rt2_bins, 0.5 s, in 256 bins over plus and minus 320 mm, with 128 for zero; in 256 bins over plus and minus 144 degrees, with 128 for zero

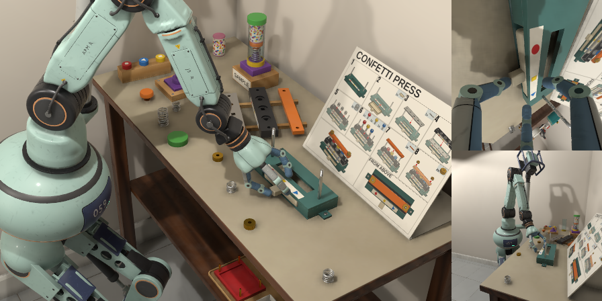R 481 102 824, 62 14 -77, 75 16 64, 60, tips 0 -38 146, 33 19 146, -33 19 147. Camera 811 -1180 1895, -28 76 -59, 94 34 0

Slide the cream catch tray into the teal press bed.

0 129 129 128 128 128 128 148 128 129 128 128 128 128 128 128 128
